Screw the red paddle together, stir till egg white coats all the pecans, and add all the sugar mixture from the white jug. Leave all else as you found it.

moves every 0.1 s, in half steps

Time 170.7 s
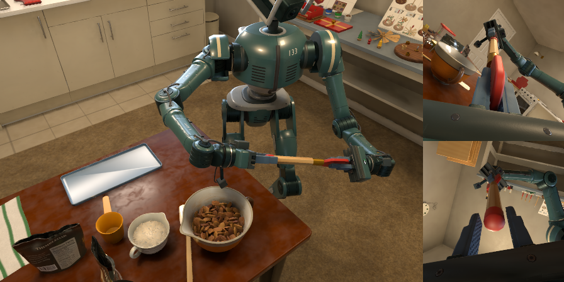C540 R542661427593528522465559573036e461651484 L590676439406472479497446584010e636707524

R500502500395468476500 L500498500605532524500
R501500502395468476500 L500498500604532525500
R501500502397470477500 L502500499604530525500e521492501
R500500500396470475500 L500500500605530524500
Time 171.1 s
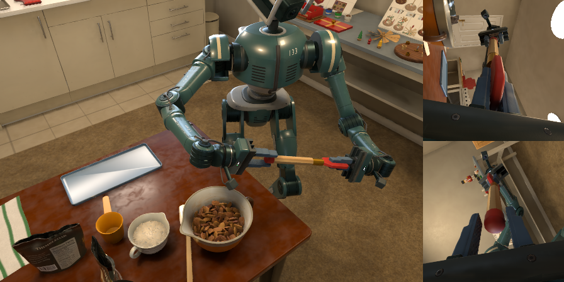C540 R542661427593528522471596501036e461655484 L590676439406472479524405520010e641705524

R498500501395468476500 L498498501605532524500
R500500500395468476500 L500498500605532524500
R500498500395468476500 L500500500605532524500
R501500502395468476500 L501500502604532525500
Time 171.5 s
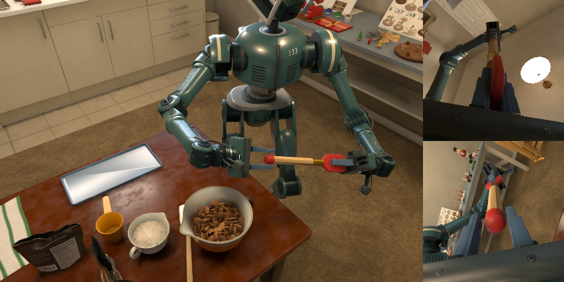C540 R542661427594528522496569428036e463659484 L590676439406472478535427441010e647702525

R500500500395468476500 L501498502604532525500e520488499
R500500500395468476500 L500498500605532524500
R500500500396468477500 L498498501605532524500
R500500500397468477500e508508498 L500500500601530524500
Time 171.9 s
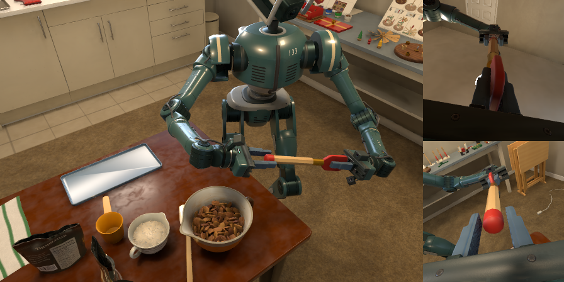C540 R542661427593528522524497403036e465663484 L589676439406472479523498403010e653698525

R500500500410472479500 L501500502590526521500
R500500500427478482500 L500498500573522518500
R501500502457486490500 L500498500541514511500
R500500500485494496464 L500500500515504504500
